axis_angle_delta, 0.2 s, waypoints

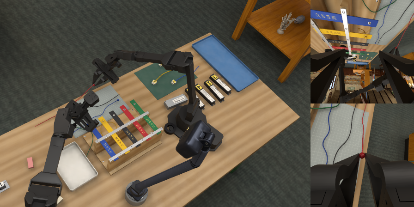R 511 -254 901, 20 52 -83, 97 2 25, 11. L 319 -40 1035, -6 -62 -78, 99 -11 1, 66. Camera -257 546 2343, 27 -52 -81, -76 -63 15

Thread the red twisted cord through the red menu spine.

right position: -2.5 0.0 8.1; rotation: -0.23 -0.72 0.66 30.3; gripper: 0.9
left position: 0.0 0.1 0.0; rotation: 0.50 0.30 0.81 0.5
